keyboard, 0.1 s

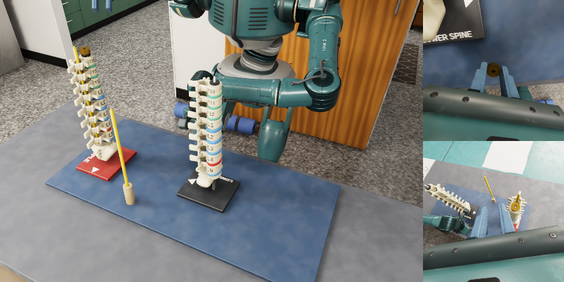R -258 243 833, 3 69 -72, -100 -1 -5, 21. L -28 643 798, 0 100 0, -69 0 72, 25. Base. Camera 701, 0 61 79, 100 0 0

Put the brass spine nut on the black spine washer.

L> a6 r20 w6 q4 x9
